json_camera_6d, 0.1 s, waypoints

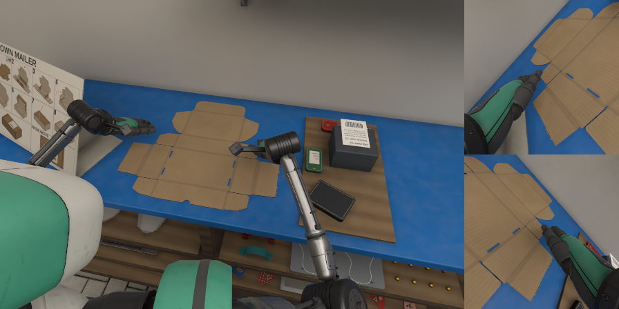R 95 48 867, 1 72 69, -1 -69 72, 29, tips 55 104 74, 26 143 97, 4 153 102, -17 145 98, -40 121 88. L -302 -17 920, -3 71 70, -39 64 -67, 28, tips 55 -104 74, 26 -140 101, 5 -153 102, -18 -145 97, -39 -120 89. Base. Camera 1513, 0 -67 -74
{"right": {"position": [0.095, 0.048, 0.867], "rotation": [-1.000, 0.009, -0.001, -0.007, -0.695, 0.719], "gripper": 0.029, "thumb": [0.055, 0.104, 0.074], "index": [0.026, 0.143, 0.097], "middle": [0.004, 0.153, 0.102], "ring": [-0.017, 0.145, 0.098], "little": [-0.040, 0.121, 0.088]}, "left": {"position": [-0.302, -0.017, 0.920], "rotation": [0.920, 0.293, -0.260, -0.390, 0.636, -0.665], "gripper": 0.028, "thumb": [0.055, -0.104, 0.074], "index": [0.026, -0.140, 0.101], "middle": [0.005, -0.153, 0.102], "ring": [-0.018, -0.145, 0.097], "little": [-0.039, -0.120, 0.089]}, "base": [0.000, 0.000, 0.000]}

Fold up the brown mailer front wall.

{"right": {"position": [0.095, 0.064, 0.884], "rotation": [-1.000, 0.012, -0.003, -0.011, -0.705, 0.709], "gripper": 0.030, "thumb": [0.056, 0.104, 0.074], "index": [0.027, 0.143, 0.097], "middle": [0.004, 0.153, 0.102], "ring": [-0.017, 0.144, 0.098], "little": [-0.039, 0.122, 0.085]}, "left": {"position": [-0.302, -0.002, 0.938], "rotation": [0.921, 0.287, -0.265, -0.390, 0.637, -0.665], "gripper": 0.028, "thumb": [0.055, -0.104, 0.074], "index": [0.026, -0.143, 0.098], "middle": [0.005, -0.153, 0.102], "ring": [-0.018, -0.145, 0.097], "little": [-0.039, -0.122, 0.085]}, "base": [0.000, 0.000, 0.000]}
